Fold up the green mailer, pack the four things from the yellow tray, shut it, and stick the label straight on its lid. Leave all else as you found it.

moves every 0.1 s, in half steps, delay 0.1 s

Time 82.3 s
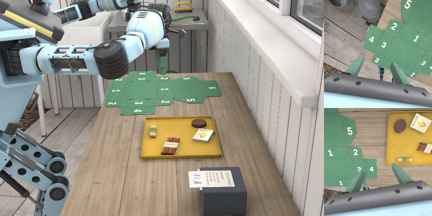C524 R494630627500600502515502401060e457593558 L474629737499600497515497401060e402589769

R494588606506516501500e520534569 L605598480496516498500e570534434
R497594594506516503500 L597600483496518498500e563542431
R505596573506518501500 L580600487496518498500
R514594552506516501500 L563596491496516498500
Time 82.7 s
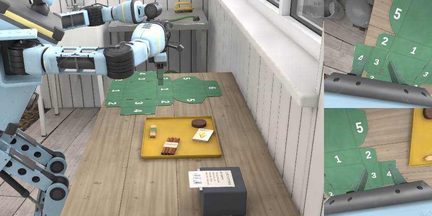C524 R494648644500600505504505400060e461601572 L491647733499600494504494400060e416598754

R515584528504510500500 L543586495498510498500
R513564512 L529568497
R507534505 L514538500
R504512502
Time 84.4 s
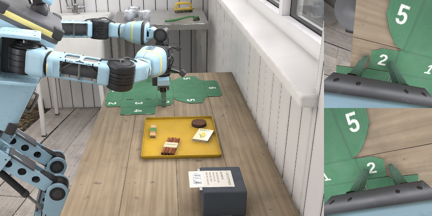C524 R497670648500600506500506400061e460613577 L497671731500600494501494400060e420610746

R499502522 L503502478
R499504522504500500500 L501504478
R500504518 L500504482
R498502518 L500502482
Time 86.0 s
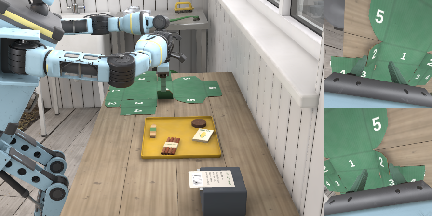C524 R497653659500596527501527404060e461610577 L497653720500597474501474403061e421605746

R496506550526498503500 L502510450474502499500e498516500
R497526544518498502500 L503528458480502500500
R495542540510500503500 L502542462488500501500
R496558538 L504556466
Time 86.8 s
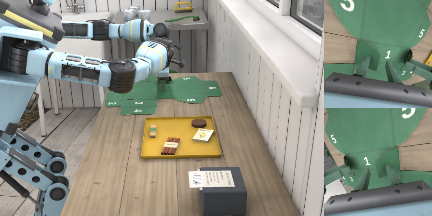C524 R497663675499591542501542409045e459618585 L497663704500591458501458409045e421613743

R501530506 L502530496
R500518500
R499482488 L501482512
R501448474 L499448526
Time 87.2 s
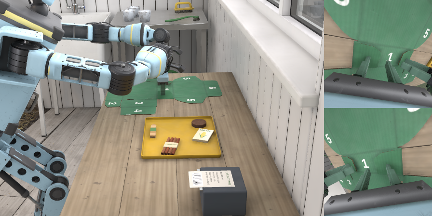C524 R497665675500591542501542409045e459619585 L497666703500591458501458409044e421614743

R503426458 L499426542
R496428445 L496428552e493458523
R484434444498500500500 L484434554502500500500e484462536
R468440450496500500500 L466440550504500500500e470472553
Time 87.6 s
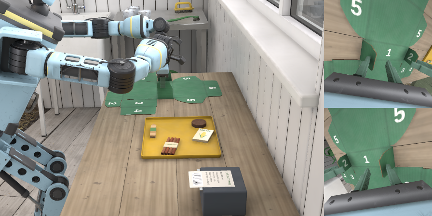C524 R496651666500591542501542409045e460613575 L496652713501591458501458409045e419606749

R440464461492500501500 L439466539508500501500e451490571
R419492470488500501515 L416492526510500501515
R405506473486500500500e496492469 L403508523512500501500
R399508472486500500500e495490471 L396508524514500502500
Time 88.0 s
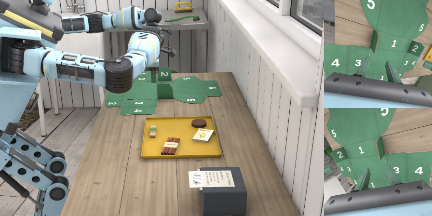C524 R482645658500593536501536407059e459610566 L482646720501593464501464407056e407606765

R395508471486500500500 L393510524514500502500
R395508471486498500500 L393510524514502502500
R399512472484498502500 L396512524514500502500
R404516475484500502500 L405516523514500502500e433494540
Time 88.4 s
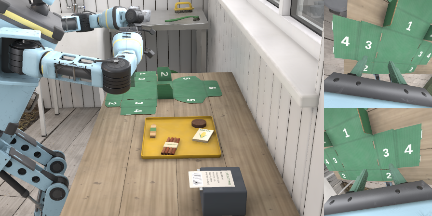C524 R460647652501597526501526403060e458609562 L459647726501597475501475403060e390606778

R422534479484500500500 L421534519514500502500e444498530
R442554483484500500500 L442554515514500502500
R465564490486500502500 L465566510514502502500
R482564496486500502500e502520520 L483566506514502502500
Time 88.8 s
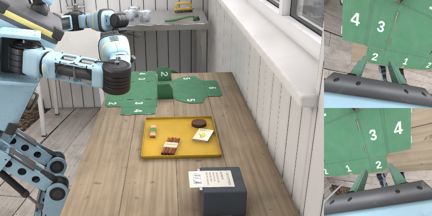C524 R444655647500599514501514401060e458613565 L444656730501599485501485401060e381608783

R492546497490500501500 L494544503510500501500
L498518502
R500502500 L498502500502500500500
hold
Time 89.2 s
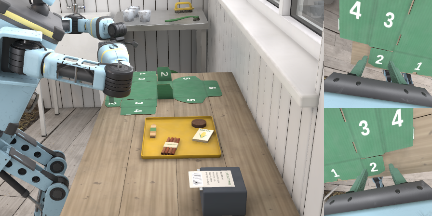C524 R443663647500600509500509400060e458614567 L443664731500600491501491400060e381610782

hold
R502512500 L502512502
R502530500 L502528504
R502536500 L502536502
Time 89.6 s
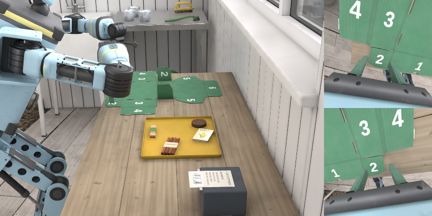C524 R443665647500600509501509400060e458616567 L443665731500600492501492400060e381611782

R500530500 L500530502
R501518506 L501518494
R500508514 L500508486
R500502518 L500506480
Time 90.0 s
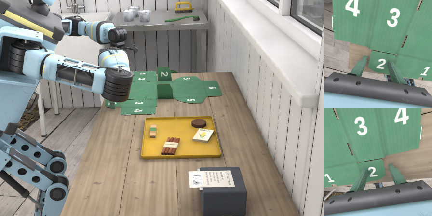C524 R443670648500600509501509400060e458618568 L443670731500600492501492400060e381613782

R500502520 L501506478
R500502516 L500506480
R500502514 L500504482
R500496514 L500500482
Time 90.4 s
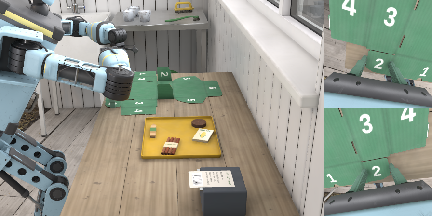C524 R443670650500600507500507400062e458619571 L443670729500600494501494400062e383613781

R501488512 L500490482
R500478514 L500482480492502499500
R498474514510498499500 L498476480490502499500e500486502
R498470518512498499500 L499470478488500501500
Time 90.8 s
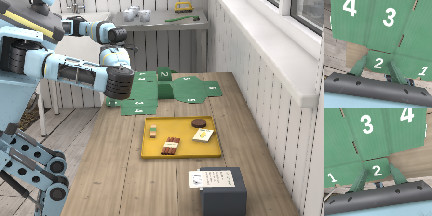C524 R444667650500600506500506400063e459617571 L443668729500600494501494400063e383611781

R500466520514500500500 L499466476486500500500
R499462524516500500500 L499466472484502500500
R499462528516498500500 L500466468482502500500
R498462534520498500500 L500466462478502499500
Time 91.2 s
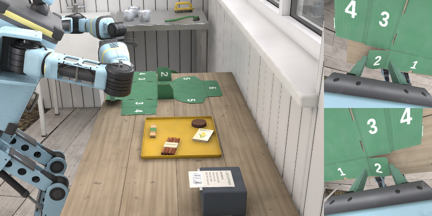C524 R444660653500599513500513401062e459614571 L443660726500599488501488401062e383609781

R500464538528500501500 L501466458472500499500
R499472544532500502500e498504486 L500474452468500498500
R498482550532500502484 L500486446466500500485
R498498550528500501500 L500502448470502500500
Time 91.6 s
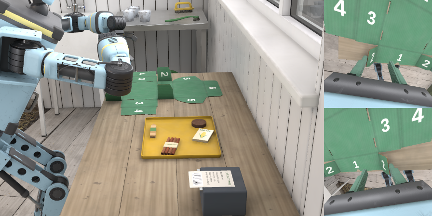C524 R443652660500595530501530405061e459614570 L443652718501596471501471404060e382609782

R499518544522498503500 L501522454476502501500
R497534540514498502500 L501540460
R498550538 L502556462494500501500
R502552536 L504550464
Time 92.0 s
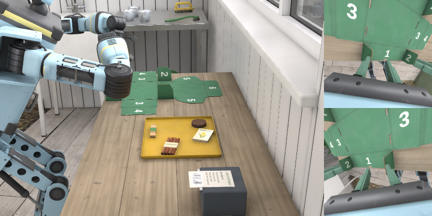C524 R443654669500591541501541409045e458620573 L443655709500591459501459409046e384614780

R499538528 L501536472e509512493
R498536518 L498536482
R499536512 L499534488
R501530508 L501530494
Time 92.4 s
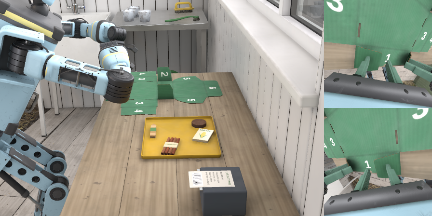C524 R443663674500591542501542409045e457624577 L443664704500591458501458409045e386617779

R502524504 L500524496
R501492492 L499494508
R500454480e508470483 L500458520
R502430464e510456467 L500432538
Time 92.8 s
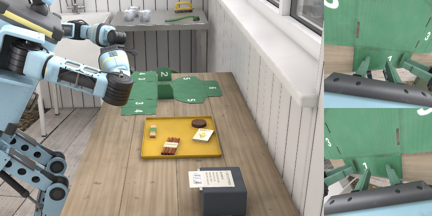C524 R443662673500591542501542409045e457623575 L443662705500591458501458409046e385616779

R502428450e505456454 L498428550
R507434438498500500500 L505432561
R516436431496500502500 L516436568504500500500
R533458423490500501500 L531458576510500501500
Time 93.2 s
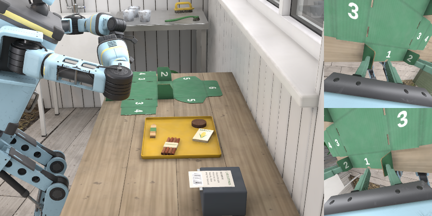C524 R444648663500591542501542409045e458614564 L444649716500591458501458409046e380609783

R552488414486500500500 L548486586514500500500
R563508409484500500500 L559506594516500500500
R565512407484500500500 L561512594516500502500e530488487
R563514411484500500500 L560514592516500500500e534484486
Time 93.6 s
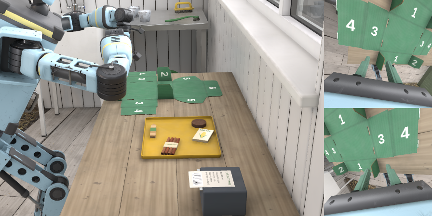C524 R455646644500595533501533405045e453611549 L454646735500595467501467405046e384606781

R560516414484500500500 L558516589516500500500
R553532430482500500500e484494468 L552532575518500500500
R542554449482500498500e490502483 L542554555518500500500
R530566467484500498500 L530568534518500498500
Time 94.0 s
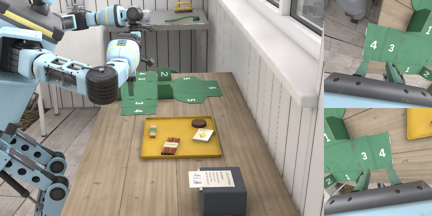C524 R467651627499598521501521402045e449610542 L466652752499598479501479402046e391606777

R518566484484500500500 L518570516518500498500
R509546495488500501500 L509548505512500499500
R504520498
hold
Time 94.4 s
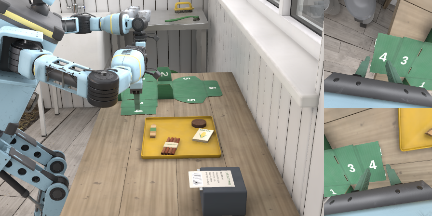C524 R471663624499599511501511401045e450613544 L470664755500599488501488401046e393609775

L500500500
L500502500
R500512500 L500514498
R500530500 L502530496
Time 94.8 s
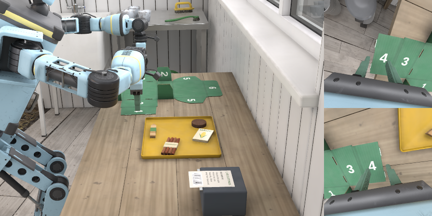C524 R471663624500599511501511401045e450613544 L470664755500599488501488401046e393609775

R500536500 L502536498
R500530502 L502530500
R499518508 L499518492
R498508518 L500508482
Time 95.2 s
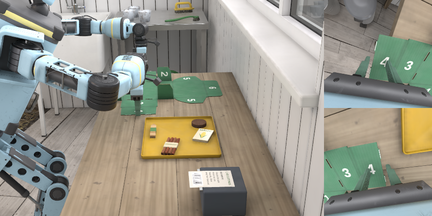C524 R471670624500599511501511401045e449616544 L470671755500599488501488401046e394612775

R499504522 L503502478
R499504524 L502502482
R500504518 L501500488
R500504518 L500500486
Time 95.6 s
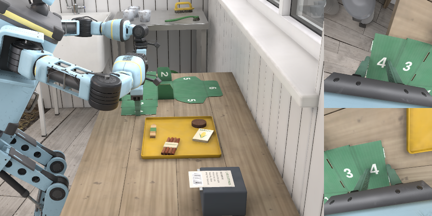C524 R471670626500600509500509400047e451617547 L470671752500599489501489401047e394613774

R498498518 L502494484498500500500
R498490518506498499500 L502486484
R498480516 L502480482
R498472516508498499500 L500476480494502499500
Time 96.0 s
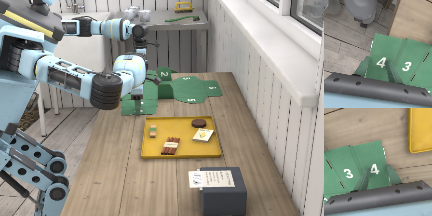C524 R471669627500600508501508400047e451616548 L470669752500600491502491400048e394612774

R500468520512498499500 L501472476490502499500
R499464522514498500500e502484498 L503466474486502500500
R499460528518498500500 L502464470482502500500
R498458534522498501500 L502462464478500499500e500488502
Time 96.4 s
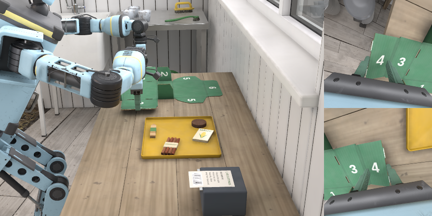C524 R471662628500599513501513401047e451613547 L470662750500599487502487401048e394609775

R499460540528500501500 L503464458472500499500
R500464538532500500500 L502466462468500500500
R500470538534500500500 L500470464466500500500
R499476542534500500500 L501476456466500498500
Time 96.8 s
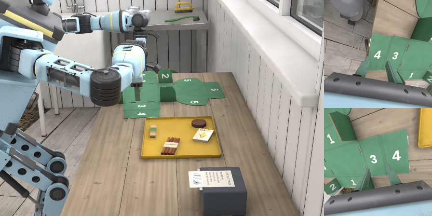C524 R471654636500595532501532405045e450613545 L470654743500595468502468405046e394609775

R499488546532500502500 L502490452470500498500
R499500546528500501500 L501502454474500499500
R499514544518500500500 L501514458482500500500
R500522538 L500522462
